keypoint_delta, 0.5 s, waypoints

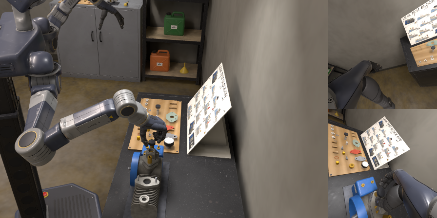R -13 709 872, 0 100 0, 81 0 58, 32, tips 15 23 124, 23 70 126, 6 70 125, -10 40 66, -21 39 60. L -258 528 1593, 0 100 0, -95 0 -32, 96, tips 15 12 123, 21 -106 124, 4 -106 125, -13 -107 122, -28 -104 102. Base. Camera 887, 2 55 84, 100 -4 0

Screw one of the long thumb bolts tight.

R499501499505499503495499495t500504500i500494499m500495500r500500499l501500500 L500500500500500500500500500 B500500500
